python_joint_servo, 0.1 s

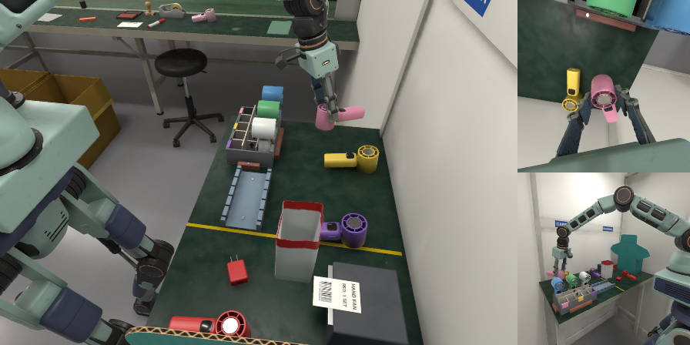R joints -32 56 11 68 -25 43 25, 607 402 919, 30 5 -95, -46 88 -10, 49. Torso joints 398. Base. Camera 555 -301 1362, -14 70 -71, 98 18 -1
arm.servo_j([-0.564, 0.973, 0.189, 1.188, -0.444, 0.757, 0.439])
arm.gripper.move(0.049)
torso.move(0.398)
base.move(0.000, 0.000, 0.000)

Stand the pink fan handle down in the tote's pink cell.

arm.servo_j([-0.643, 0.827, 0.176, 1.377, -0.600, 0.697, 0.278])
arm.gripper.move(0.040)
